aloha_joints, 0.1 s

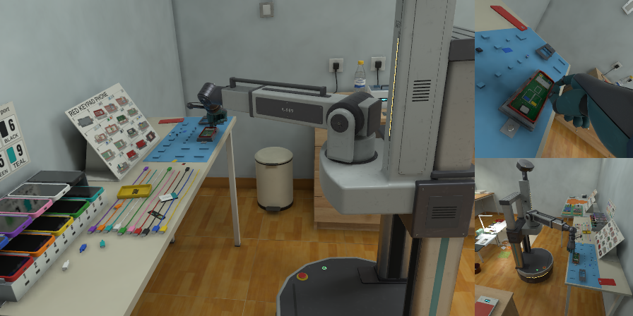R joints 35 90 116 -36 -72 66, 544 -459 820, -1 -4 -100, -8 -100 4, 0, tips 33 78 95, 29 110 116, 5 29 74, -8 26 69, -19 29 65. Torso joints 517. Base. Camera 288 1173 1405, 9 -91 -40, -99 -7 -7
[0.604, 1.569, 0.116, -0.622, -1.250, 1.152, 0.00, 0.033, 0.078, 0.095, 0.029, 0.110, 0.116, 0.005, 0.029, 0.074, -0.008, 0.026, 0.069, -0.019, 0.029, 0.065, 0.517, 0.000, 0.000, 0.000]

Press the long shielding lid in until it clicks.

[0.587, 1.570, 0.131, -0.627, -1.262, 1.165, 0.00, 0.033, 0.078, 0.094, 0.029, 0.110, 0.115, 0.005, 0.029, 0.074, -0.009, 0.026, 0.069, -0.018, 0.029, 0.065, 0.517, 0.000, 0.000, 0.000]
